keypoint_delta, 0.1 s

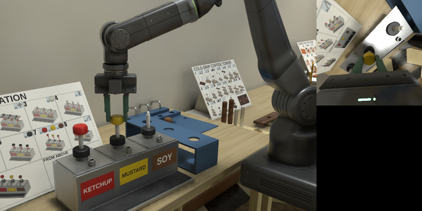R -113 294 901, 0 100 0, 100 0 5, 36. Base. Camera 503, 0 28 96, 100 -1 0

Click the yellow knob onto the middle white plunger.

R501516500510501501490500500
